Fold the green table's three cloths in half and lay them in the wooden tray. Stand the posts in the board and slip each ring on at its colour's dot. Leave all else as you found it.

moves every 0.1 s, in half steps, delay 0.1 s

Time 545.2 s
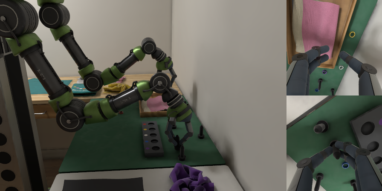C519 R530617453500600500406500535004t500490644i512510647m488511646e431590458 L529596567512599501597488520023t500520645i512481646m488480646e431588566

R498478500
R500478500
R500480500
R498482500
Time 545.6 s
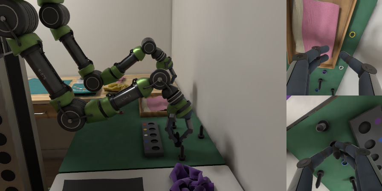C519 R530613453500600500406500535004t500490644i512510647m488511646e432590458 L529596567512599501597488520023t500520645i512481646m488480646e431588566

R498486500
R498488500
hold
hold
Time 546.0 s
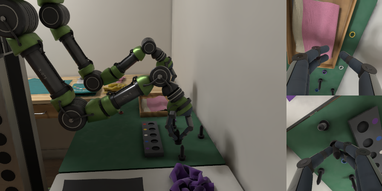C519 R530611453500600500406500535004t500490644i512510647m488511646e433589458 L529596567512599501597488520023t500520645i512481646m488480646e431588566

hold
hold
R494498501
R488498504500500502500
R477498510
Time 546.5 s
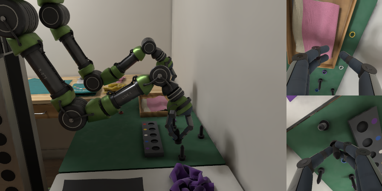C519 R529611453500600500406500535004t500490644i512510647m488511646e433589458 L529596567512599501597488520023t500520645i512481646m488480646e431588566

R468496515501500504500
R459496520501500504500
R451496524501500506500
R447498526501500506500t500506498i500493497m500493497
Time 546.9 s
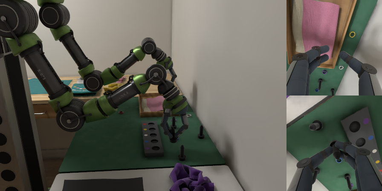C519 R524610455498600500406498535004t500490644i512510647m488511646e431590459 L529596567512599501597488520023t500520645i512481646m488480646e431588566

R447500526503500506500
R447502526503500506500
R447504526503500506500
R451504524501500506500
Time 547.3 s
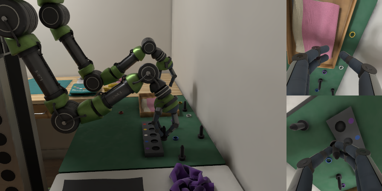C519 R515611460495600501406495535004t500489645i512510646m488510646e424593460 L529596567512599501597488520023t500520645i512481646m488480646e431588566

R457504521501500506500t500504499i500495498m500496499
R466504515
R475502512
Ri500496498
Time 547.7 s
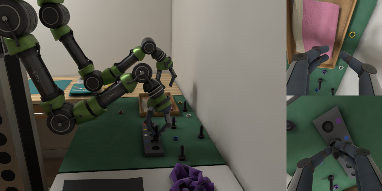C519 R509611463493600502406493535005t500489645i512510646m488511646e421594460 L529596567512599501597488520023t500520645i512481646m488480646e431588566

hold
hold
hold
R496500501
R496502501502500498500
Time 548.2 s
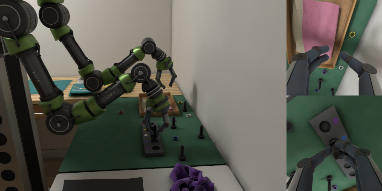C519 R508612464492600502407492535005t500489645i512510646m488511646e420594461 L529596567512599501597488520023t500520645i512481646m488480646e431588566

R496504501501500494500
R496506501501500492500
R496508501499500492500
R496510501499500494500
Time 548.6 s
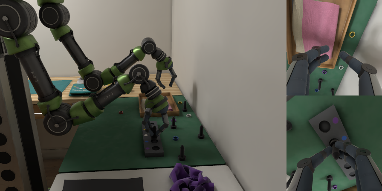C519 R508613464496600502406495535005t500489645i512510646m488511646e417595460 L529596567512599501597488520023t500520645i512481646m488480646e431588566

R496510501499500496500
R498510500
R498510500
R498510500
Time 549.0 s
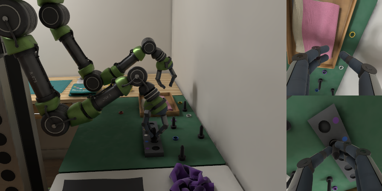C519 R508614464497600502406497535005t500489645i512510646m488511646e415596460 L529596567512599501597488520023t500520645i512481646m488480646e431588566

R498510498
R498510498
R498512498
R496514501t500507497i500496499m500495498
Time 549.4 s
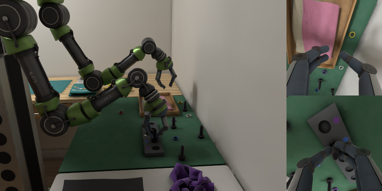C519 R508616464498600502406497535004t500488645i512509646m488510646e415596460 L529596567512599501597488520023t500520645i512481646m488480646e431588566

R498508500t500506497i500497499m500496498
R498506500t500505498
Rt500505498i500496499m500495498
Rt500506498i500495499
Rt500507498m500494498
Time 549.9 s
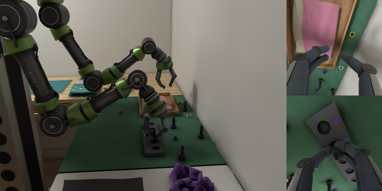C519 R508617464498600502406497535004t500489645i512510646m488510646e414596460 L529596567512599501597488520023t500520645i512481646m488480646e431588566

Ri500495498
Rt500507497
hold
Rt500512495i500491497m500490496
Rt500518491i500486494m500485493
R498504500i500485494
Rt500518491m500484493
R498504500t500518491i500486494m500486494
R498506500
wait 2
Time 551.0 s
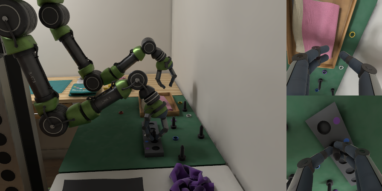C519 R508618464498600502406497535001t500491644i512508646m488510645e414596460 L529596567512599501597488520023t500520645i512481646m488480646e431588566

R496508501
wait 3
Rt500514493i500489495m500489495
R498506500t500511495i500491496m500491497
R498502500t500509496i500493497m500492497
R498500500t500508497i500494498m500494498
R498498500t500507497i500495498
R498496500m500495498
R496494501t500506498i500496499
R496492501i500496498
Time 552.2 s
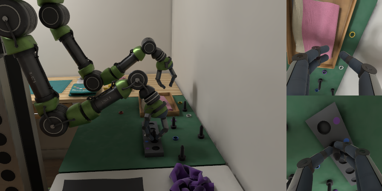C519 R508617464497600502406497535003t500490644i512508646m488511646e414596460 L529596567512599501597488520023t500520645i512481646m488480646e431588566

R498492500t500505498
R498492500i500496498m500495499
hold
hold
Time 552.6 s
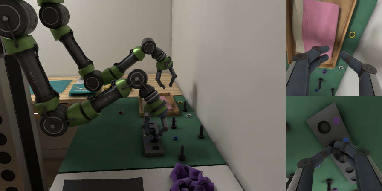C519 R508616464497600502406497535003t500490644i512509646m488511646e414596460 L529596567512599501597488520023t500520645i512481646m488480646e431588566

hold
R498500500
R498502500
R498504500
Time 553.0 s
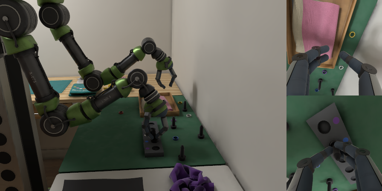C519 R508616464498600502406497535003t500490644i512509646m488511646e414596460 L529596567512599501597488520023t500520645i512481646m488480646e431588566

R498506500
R498506500
R498506500
hold
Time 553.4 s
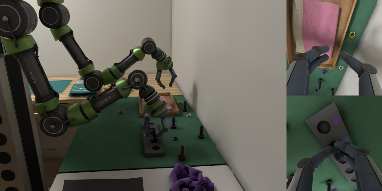C519 R508617464497600502406497535003t500490644i512509646m488511646e414596460 L529596567512599501597488520023t500520645i512481646m488480646e431588566

hold
Rt500504499i500498499m500497499
Rt500501500i500499500m500499500
Rt500499500i500501500m500501500
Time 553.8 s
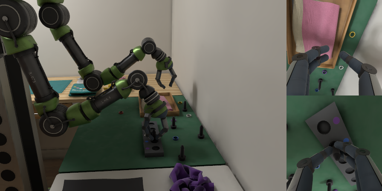C519 R508617464498600502406497535003t500489645i512509646m488511646e414596460 L529596567512599501597488520023t500520645i512481646m488480646e431588566

Rt500498500i500502500m500502500
Rt500497500i500504500m500503500
Rt500496500i500505501m500504500
Rt500486500i500515500m500513500
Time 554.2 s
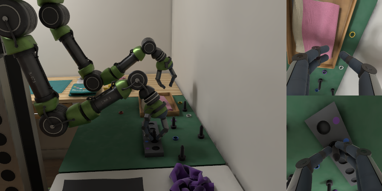C519 R508618464497600502406497535009t500486645i512511646m488513647e414596460 L529596567512599501597488520023t500520645i512481646m488480646e431588566

Ri500515500
Ri500511500
hold
hold
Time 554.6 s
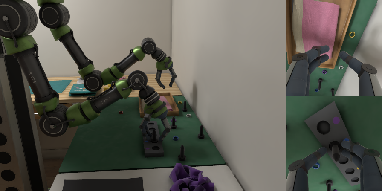C519 R508618464497600502406497535034t500474645i512525646m488525647e414596460 L529596567512599501597488520023t500520645i512481646m488480646e431588566

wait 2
R498494498
R498490498
R498482500
R498474500
R498466500
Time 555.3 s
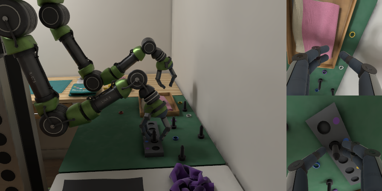C519 R508616464498600502406497535036t500473645i512526646m488526647e415596460 L529596567512599501597488520023t500520645i512481646m488480646e431588566

R498462500
R500458500
R502458498
R507462491
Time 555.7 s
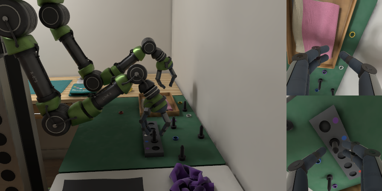C519 R508610464498600502406497535036t500473645i512526646m488526647e418595460 L529596567512599501597488520023t500520645i512481646m488480646e431588566

R515470481
R527478468500500498500
R540486456498500498500
R550492446
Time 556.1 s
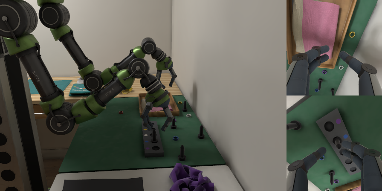C519 R510606461498600502406497535036t500473645i512526646m488526647e421594460 L529596567512599501597488520023t500520645i512481646m488480646e431588566

R557496439498500498500
R561498434
R561500434497500496500
R557500437
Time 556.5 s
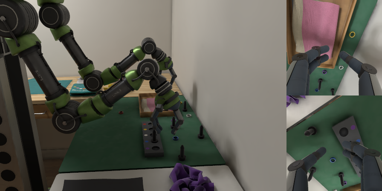C519 R519605452498600501406498535036t500473645i512526646m488526647e429591458 L529596567512599501597488520023t500520645i512481646m488480646e431588566

R554502441
R545508451
R535514462
R521522477
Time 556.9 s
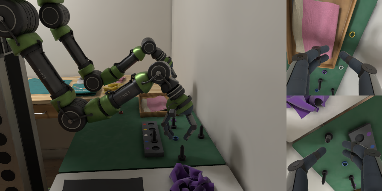C519 R529606442499600500406499535036t500473645i512526646m488526647e435588454 L529596567512599501597488520023t500520645i512481646m488480646e431588566

R508528489
R501532496500500498500
R498534500
R498536500
